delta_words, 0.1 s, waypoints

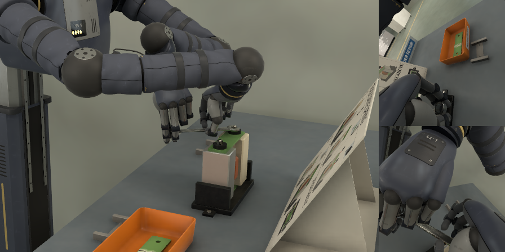R 53 447 1294, -14 99 6, -23 -9 97, 9, tips 19 29 106, 19 62 108, 7 45 65, -10 42 57, -22 41 52. L -30 447 1273, 13 99 3, -24 0 97, 6, tips 14 -36 124, 24 -57 125, 6 -58 125, -10 -40 66, -22 -39 60. Base. Camera 585, 1 32 95, 100 -3 0

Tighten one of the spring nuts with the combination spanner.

R right 0 tipaway 0 close 1t500500500i499502500m500499506r500497503l500500503 L right 0 tipaway 0 close 2t500498500i500501500m500500500l500500500 B500500500
